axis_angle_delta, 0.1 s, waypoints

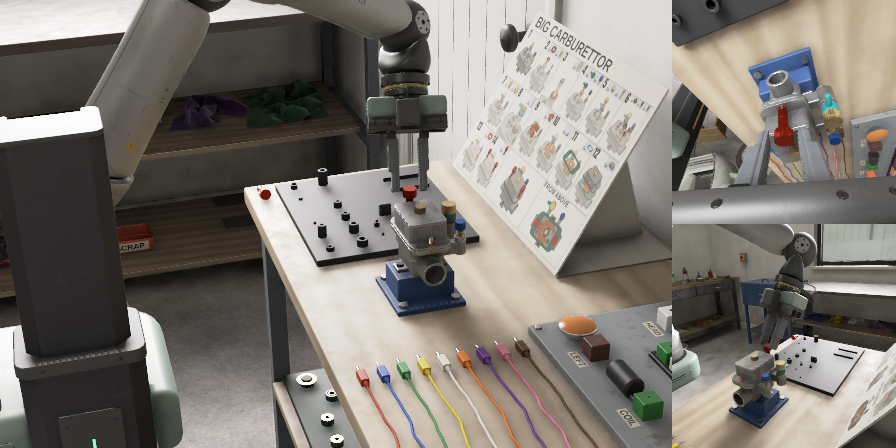R 89 -477 1001, -47 12 -88, -25 -97 0, 27. Camera -1285 -23 1649, 87 -22 -44, -26 -96 -3

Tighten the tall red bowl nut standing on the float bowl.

position: -0.2 0.1 -0.1; rotation: -0.24 -0.97 0.00 12.4; gripper: 2.8
